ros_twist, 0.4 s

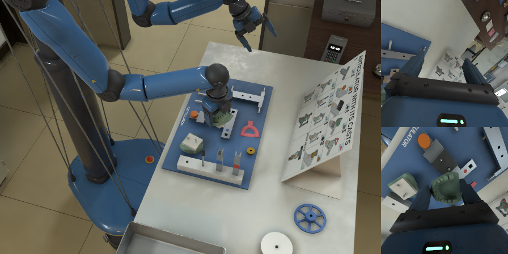R 491 12 98, 0 16 -99, 45 88 14, 71. L 540 322 203, 56 13 -82, 72 42 56, 94. Base. Camera 769 -832 1157, -26 56 -78, 92 39 -2

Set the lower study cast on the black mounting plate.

right_twist: {linear: {x: -0.049, y: 0.055, z: -0.014}, angular: {x: 0.33, y: 0.41, z: -1.48}}
right_gripper: {position: 0.061}
left_twist: {linear: {x: 0.000, y: 0.000, z: 0.000}, angular: {x: 0.00, y: 0.00, z: 0.00}}
left_gripper: {position: 0.094}
cmd_vel: {linear: {x: 0.000, y: 0.000}, angular: {z: 0.000}}
